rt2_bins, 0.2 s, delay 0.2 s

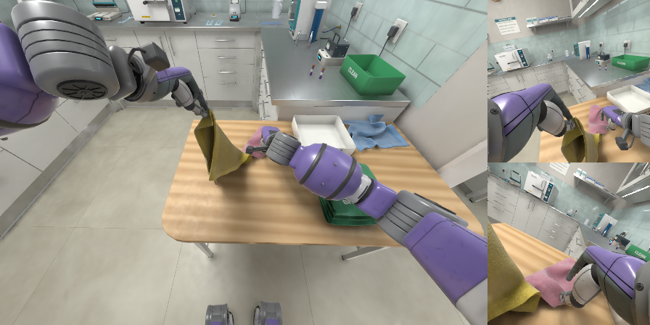R 599 -73 856, 29 12 -95, 96 -10 28, 13, tips 15 27 124, 15 67 126, 6 43 74, -10 40 66. L 487 92 1087, 13 -41 -90, -99 -1 -14, 0, tips 16 -44 123, 16 -59 127, 7 -45 63, -11 -43 55. Base. Head 0 52. Camera 160 0 1311, 62 0 -78, 0 -100 0

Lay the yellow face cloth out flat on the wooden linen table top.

0 105 127 140 142 128 145 214 128 128 128 128 128 128 128 128 128 128 128 128 128 128 128 128 128 128 255 128 128 128 128 128 128 128 128 128 128 128 128 128 128 128 128 128
